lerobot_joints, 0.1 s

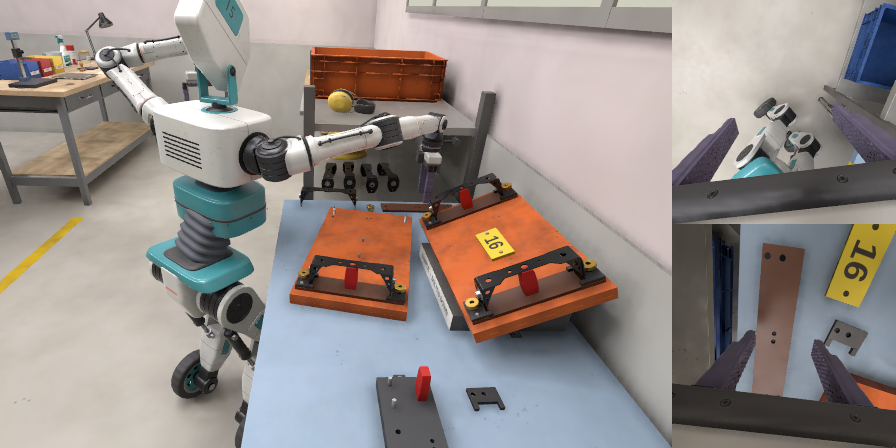R joints 106 37 -123 44 -65 84 53, 599 -425 916, 0 0 -100, -78 -63 0, 77. L joints 11 119 24 122 134 -101 100, 270 330 1109, 0 0 -100, 87 -50 0, 128. Torso joints 315. Base. Camera -659 -969 1497, 71 52 -47, 61 -79 4
{"right_j1.pos": 105.7, "right_j2.pos": 37.2, "right_j3.pos": -122.6, "right_j4.pos": 43.7, "right_j5.pos": -64.6, "right_j6.pos": 84.0, "right_j7.pos": 52.7, "right_grip.pos": 60, "left_j1.pos": 11.0, "left_j2.pos": 119.3, "left_j3.pos": 23.9, "left_j4.pos": 122.3, "left_j5.pos": 134.1, "left_j6.pos": -100.6, "left_j7.pos": 100.1, "left_grip.pos": 100, "t1.pos": 314.8, "forward.pos": 0.0, "left.pos": 0.0, "turn_left.pos": 0.0}

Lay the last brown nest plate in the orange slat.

{"right_j1.pos": 105.1, "right_j2.pos": 35.7, "right_j3.pos": -122.2, "right_j4.pos": 43.8, "right_j5.pos": -64.5, "right_j6.pos": 83.6, "right_j7.pos": 53.5, "right_grip.pos": 60, "left_j1.pos": 11.0, "left_j2.pos": 119.4, "left_j3.pos": 24.0, "left_j4.pos": 122.3, "left_j5.pos": 134.2, "left_j6.pos": -100.6, "left_j7.pos": 100.1, "left_grip.pos": 100, "t1.pos": 314.7, "forward.pos": 0.0, "left.pos": 0.0, "turn_left.pos": 0.0}
